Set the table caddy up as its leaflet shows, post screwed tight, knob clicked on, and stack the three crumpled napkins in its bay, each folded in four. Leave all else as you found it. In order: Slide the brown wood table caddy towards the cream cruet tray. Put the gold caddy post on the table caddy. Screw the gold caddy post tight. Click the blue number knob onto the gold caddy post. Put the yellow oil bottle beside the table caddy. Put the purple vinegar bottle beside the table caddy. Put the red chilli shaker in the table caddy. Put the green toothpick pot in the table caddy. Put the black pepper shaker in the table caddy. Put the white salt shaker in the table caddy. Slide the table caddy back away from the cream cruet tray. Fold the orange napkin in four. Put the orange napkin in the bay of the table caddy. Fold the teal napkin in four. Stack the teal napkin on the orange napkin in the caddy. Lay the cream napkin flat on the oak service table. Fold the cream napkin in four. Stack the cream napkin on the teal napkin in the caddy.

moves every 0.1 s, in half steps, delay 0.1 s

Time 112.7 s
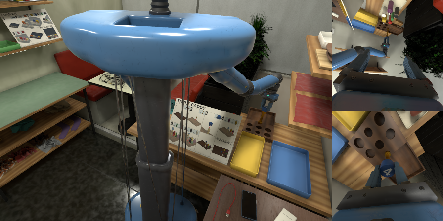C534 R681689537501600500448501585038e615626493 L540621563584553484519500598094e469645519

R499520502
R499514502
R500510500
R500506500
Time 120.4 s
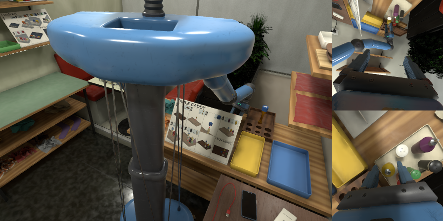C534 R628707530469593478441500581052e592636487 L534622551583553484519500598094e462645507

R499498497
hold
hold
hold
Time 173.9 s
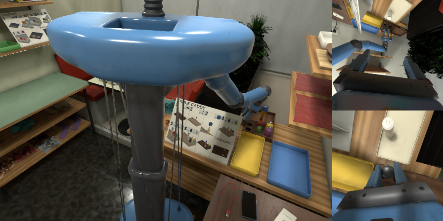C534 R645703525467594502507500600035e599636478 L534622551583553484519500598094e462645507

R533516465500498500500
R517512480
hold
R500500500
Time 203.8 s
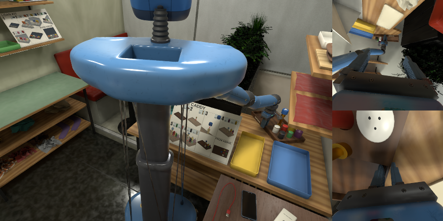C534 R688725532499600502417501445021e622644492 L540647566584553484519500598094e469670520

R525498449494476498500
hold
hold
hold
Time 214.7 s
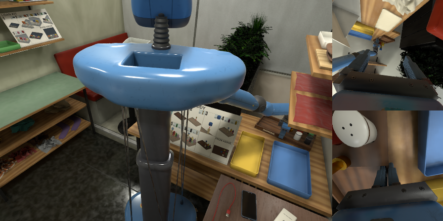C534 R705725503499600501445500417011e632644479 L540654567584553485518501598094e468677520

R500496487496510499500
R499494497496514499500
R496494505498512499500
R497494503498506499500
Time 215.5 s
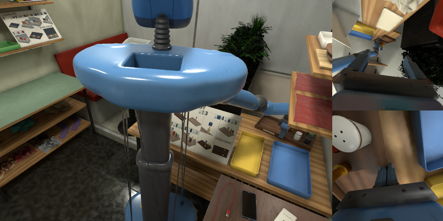C534 R705725504499600500434499425007e632642480 L541654565583553485518500598094e469677520

R501490511517494499500
R501492511518494502500
R501492511516494501500
hold
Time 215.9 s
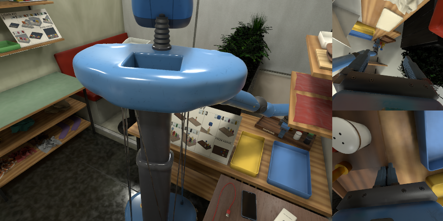C534 R705724505498600507433504426008e632644478 L541654565583553485518500598094e468677520

hold
hold
R500494500507492498500
R501494492507490498500
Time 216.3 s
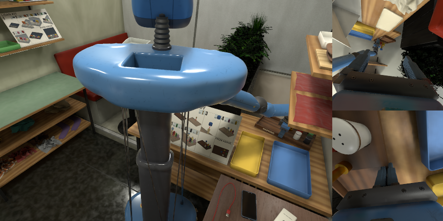C534 R705724505498600508433505426008e632644478 L541654565583553485518500598094e468677520

R502492488505488497500
R502492488505488497500
R503490486505486497500
R503490486505486497500
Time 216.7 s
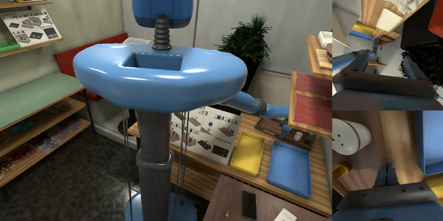C534 R705725502498600508437505422008e631646476 L541654565583553485518500598094e468677520

R504490489505486497500
R504490489505486497500
R502490494505488497500
hold
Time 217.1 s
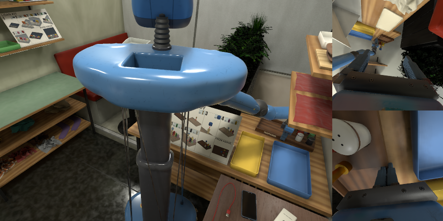C534 R705725498497600508443505418008e632647474 L541654565583553485518500598094e468677520

hold
R502492494499486497500
R503494484495480496500
R503494478493478496500
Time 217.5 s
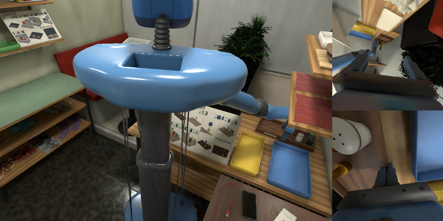C534 R706725497496600506446503416008e632646474 L541654565583553485518500598094e468677520

R503496478491480495500
R503496484495484496500
hold
hold
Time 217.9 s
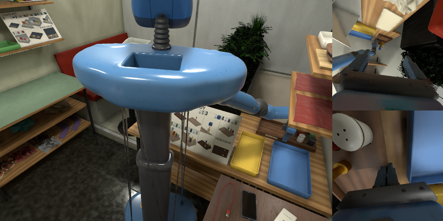C534 R706724494498600501453500412008e632646474 L540654565583553485518500598094e468677520

hold
R497502501500494500522
hold
hold
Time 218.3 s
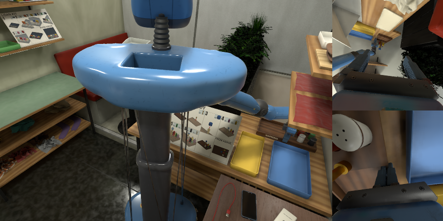C534 R706724493498600501453500412007e632646474 L540653565583553485518500598094e468677520

hold
R498502499
hold
hold
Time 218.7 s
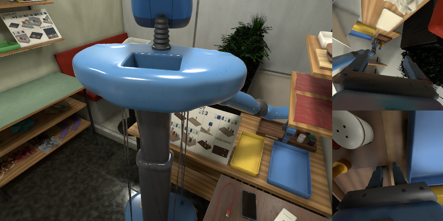C534 R706725494498600501455500411030e632646474 L540654565584553485518500598094e468677520

hold
R501494498 L498494499
R500482500e500484500 L498482499e500484500
R500466500e500468500 L500466500e500466500
R498456499e498462499 L500456500e502458501
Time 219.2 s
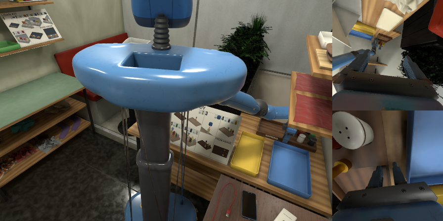C534 R706723494498600501455500410030e632645474 L540652565584553485518500598094e468675520

R496458499e498462499 L499458497e500458500
R498466499e502458501 L499466497e499464497
R500482500e502472501 L500482500e499478497
hold
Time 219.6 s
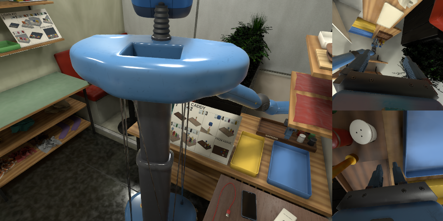C534 R706714494498600501455500410030e632636474 L540643565584553485518500598094e468666520

hold
L500498500
hold
hold
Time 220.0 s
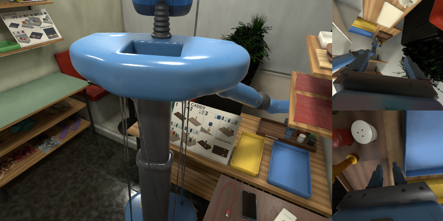C534 R706714494498600501455500410030e632635474 L540642565583553485518500598094e468666520

R487494521501506498500
R466490550499518497500
R457492570499524497500
R464492581499528497500
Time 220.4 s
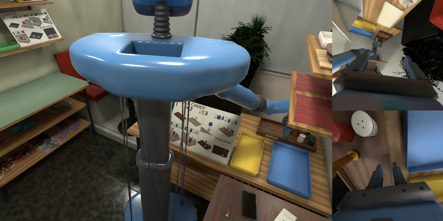C534 R702713501500600501448500415030e625644478 L540642565583553485518500598094e468666520

R472494583500532500500
R477494581499532502500
R480492573500530500511
R480488567502530501500
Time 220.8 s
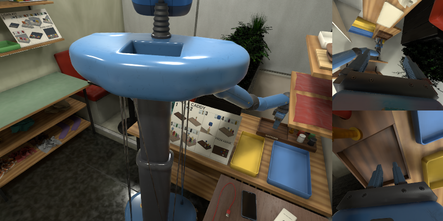C534 R696711517500600500431500427030e623643485 L540642565584553485518500598094e468666520

R478484560502532501500
R475478555500532500500
R472476552500530500500
R475470549500530500500
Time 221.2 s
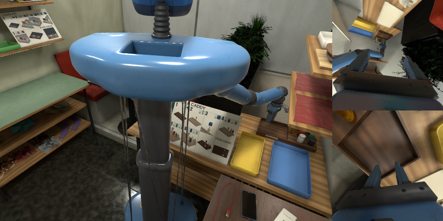C534 R690708532500600500414500448041e621641493 L540642565583553485518500598094e468666520

R475466544500530500500
R475462542500530500500
R476456539502532501500
R476444539502532501500
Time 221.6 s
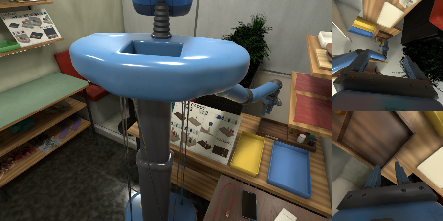C534 R685701541501600500406500467041e618641497 L540642565584553485518500598094e468666520

R477434537500530500500
R478426535500530500500
R478420533499530502500
R479416531499528502500
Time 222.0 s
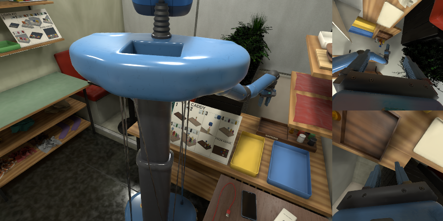C534 R680687549501600500400501490041e617639501 L540642565584553485518500598094e468666520

R485434520500522500500
R493468508
hold
hold
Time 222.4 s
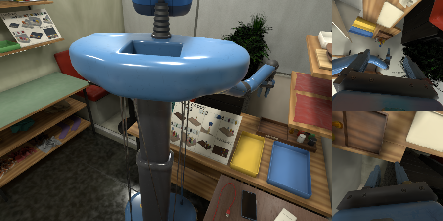C534 R677674554501600500400501506041e617635505 L540642565584553485518500598094e468666520

hold
hold
hold
R500498500
hold
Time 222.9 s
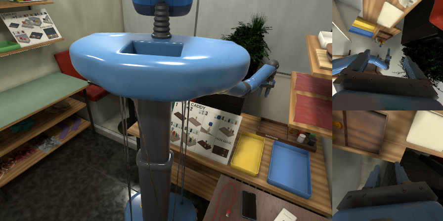C534 R677674554501600500400501506041e617635505 L540642565583553485518500598094e468666520

R500498500
hold
hold
R500494500 L500496500
R500482500e500482500 L500484500e500484500
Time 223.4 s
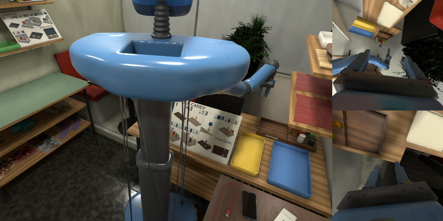C534 R677673554501600500400501506041e617634505 L540642565584553485518500598094e468665520

R498468499e500466500 L498466499e500466500
R498454499e500456500 L499454497e500456500
R499448497e502454501 L499446497e503454505
R501450498e502456501 L501450498e503456505
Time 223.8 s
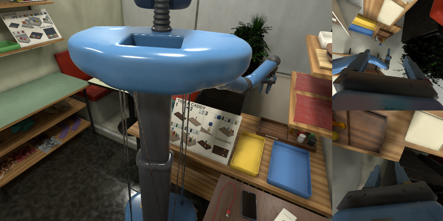C534 R677665554501600500400501506041e617628505 L540634565584553485518500598094e468659520

R500458500e500460500 L500458500e500460500
R500460500e500460500 L500460500e500460500
R500462500e500460500 L499462502e498460499
R500470500e499462497 L500470500e497464495
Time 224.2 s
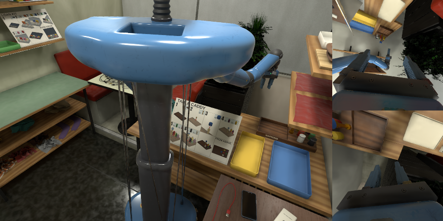C534 R677656554501600500400501506041e617619505 L540624565584553485518500598094e469650521

R498486499e499478497 Le496480492
hold
hold
hold
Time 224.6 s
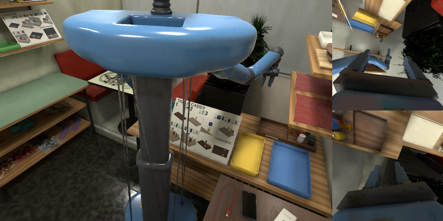C534 R677653554500600500400500506041e617614505 L540622565583553485518500598094e468645520

hold
hold
L498498499 B499502499
B496507497
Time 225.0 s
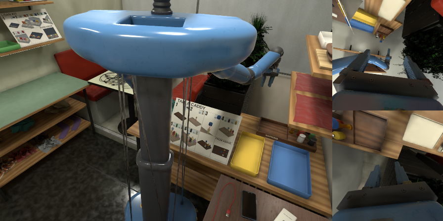C534 R677653554500600500400500506041e617614505 L540622565583553485518500598094e468645520

B493514494
B490519492
B488524489
B485529487
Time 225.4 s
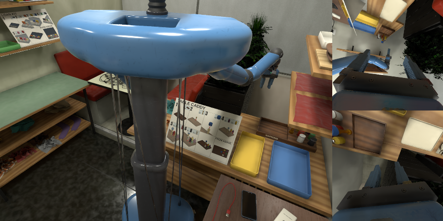C534 R672653547500600500400500508041e610614499 L535622561583553483521500598094e462645518

B483534485
B481538484
B479542481
B478545480
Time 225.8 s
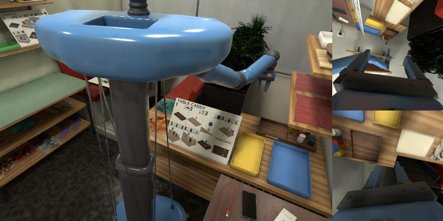C534 R659653532500600500401500513041e595614488 L523622553582553478525500597094e448645514

B477548479
B476550478
B474552477
R498498499 B474553476
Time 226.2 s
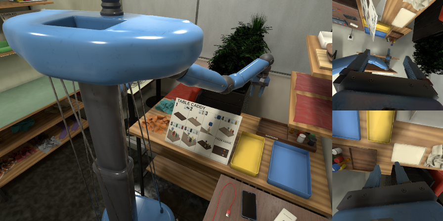C534 R644653516500600500402500519041e580614477 L509622545581553474531500595094e434645511

B474553476
B474553476
B474553477
B474552477
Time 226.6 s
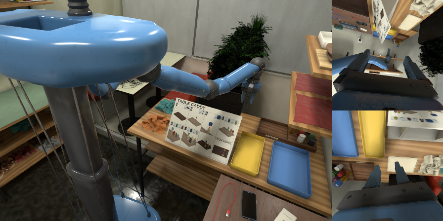C534 R623653497501600500404501526041e557614463 L491622536578553468538500592094e414645507

B475550478
B477547479
B478544480
B480540482
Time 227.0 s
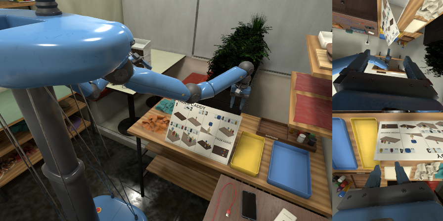C534 R603652481501600500406501533041e534614452 L474621529576553462544500590094e395645506

B482536484
B484532486
B486528488
B488522490
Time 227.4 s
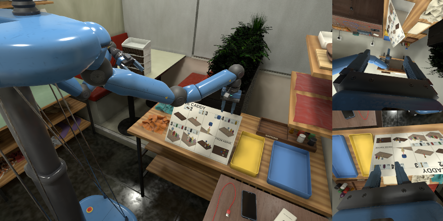C534 R588653470501600500407501537041e517614444 L462622525574553459548500587094e381645505

B491517492
B494512495
B497506497
B500502498
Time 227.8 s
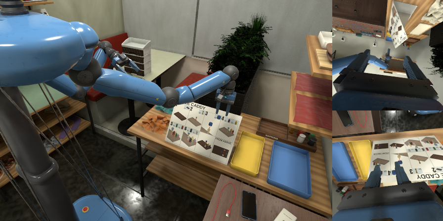C534 R581652466501600500408501539041e508614441 L456621523573553457550500586094e374645505

B501504495
B502510489
B503517482
B504523476
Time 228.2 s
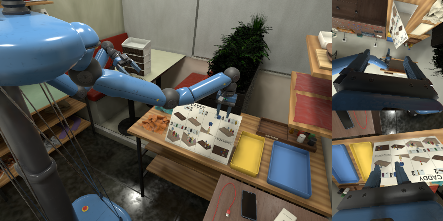C534 R582654463500600500409500542041e507614440 L458622523572553456552500585094e374645507

B505528470
B506532465
B507536460
B509541455
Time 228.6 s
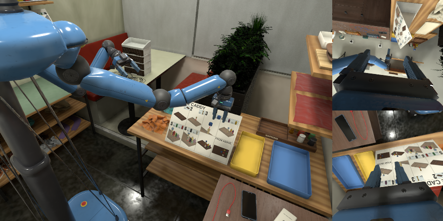C534 R573652451501600500414501550041e499614436 L456621523568553449561500580094e372645514

B510545450
B511549445
B512552441
B514556437
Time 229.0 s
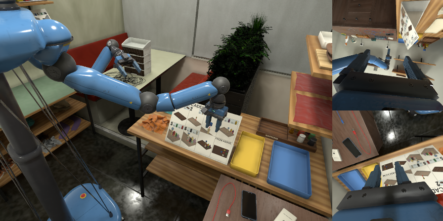C534 R560653433500600500423500563041e484614430 L456622523558553439572500569094e371645527

B514560433
B515563430
B515564428
B516566426
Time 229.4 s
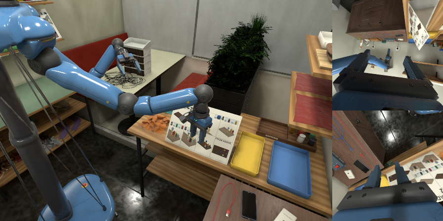C534 R538653413500600500438500578041e464614426 L455622523544553428585500552094e373645544

B517568424
B517569422
B517570421
B517570421
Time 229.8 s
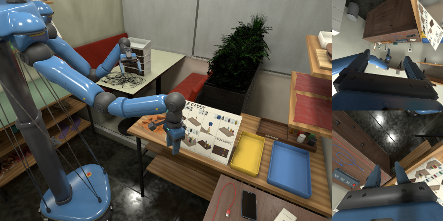C534 R505653395500600500461500592041e435614428 L454622523523553418596500528094e382645568

B518570421
B518570422
B517570423
B516568424
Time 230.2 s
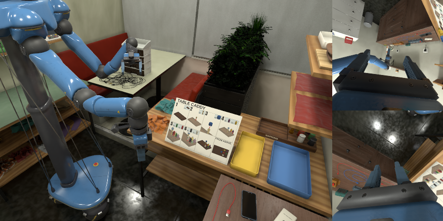C534 R472653388500600500484500599041e412614436 L453622524503553415600500504094e394645584

B516566425
B516564428
B515561431
B514558434
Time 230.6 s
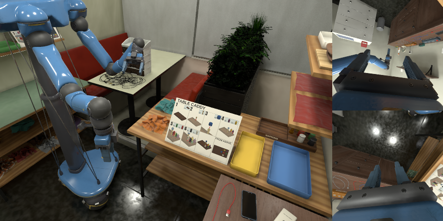C534 R441653388500600499507501600041e393614448 L453621525484553417598500481094e409645596

B513556437
B511553442
B510548446
B510544451
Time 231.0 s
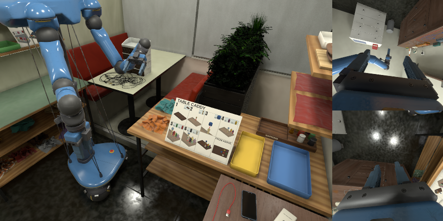C534 R419653392500600499523501597041e382614458 L453622525471553420594500465094e419645602

B509540455
B507535460
B506530466
B505526472
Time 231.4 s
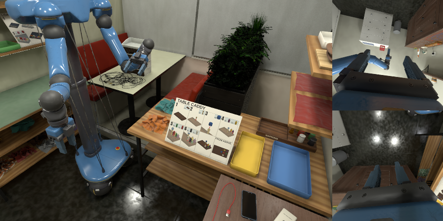C534 R401653398500600499536501593041e373614469 L453622525460553425588500453094e431645607

B504521477
B503515483
B501509489
B500504495
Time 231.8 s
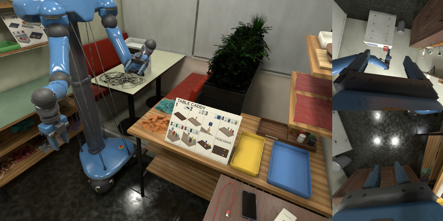C534 R393653402500600499541501591041e370614475 L453622526455553428585500448094e437645608

hold
hold
hold
hold
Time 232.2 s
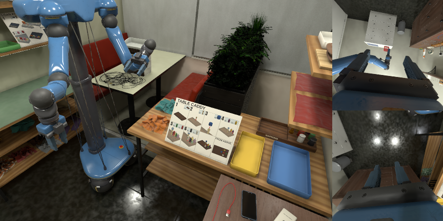C534 R392653401500600500542500591041e369614476 L452622525455553428585500447094e437645608

hold
hold
hold
hold
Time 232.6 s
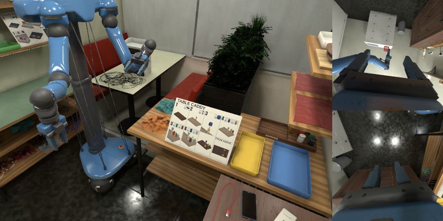C534 R392653402500600499542501591041e369614476 L453622525455553428585500447094e437645608

hold
hold
hold
R509508511498486499500 L503516509503500497460
